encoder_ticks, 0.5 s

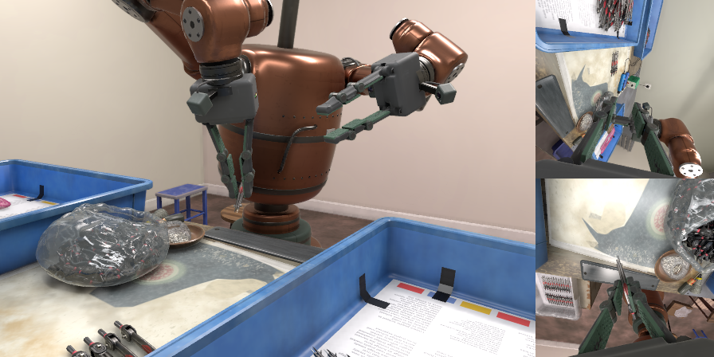R joints -47 131 46 87 135 -76 50, 561 -491 128, -10 23 -97, -67 -74 -10, 12. L joints 96 5 -47 53 107 -49 48, 683 -392 242, -6 -93 -37, -3 -37 93, 36. Torso joints 235. Camera 1136 -856 289, -79 58 -21, 59 81 1
1508,3539,2568,3036,3586,1185,2620,12,3145,2101,1511,2655,3263,1488,2595,36,235

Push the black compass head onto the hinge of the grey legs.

1500,3555,2580,3120,3511,1226,2448,0,3145,2101,1511,2655,3263,1488,2595,36,235
